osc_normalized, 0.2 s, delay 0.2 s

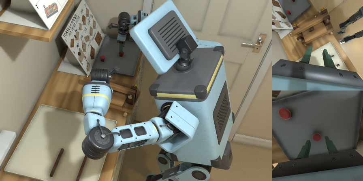R 570 -398 68, -1 -1 -100, 26 -96 0, 49. L 406 150 242, 11 -46 -88, -82 46 -34, 36. Base. Camera -84 1152 1380, 22 -67 -71, -91 -41 10

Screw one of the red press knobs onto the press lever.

[-0.005, 0.012, -0.057, -0.002, -0.017, -0.002, 0.12, 0.000, 0.000, 0.000, 0.000, 0.000, 0.000, 0.34, 0.000, 0.000, 0.000]
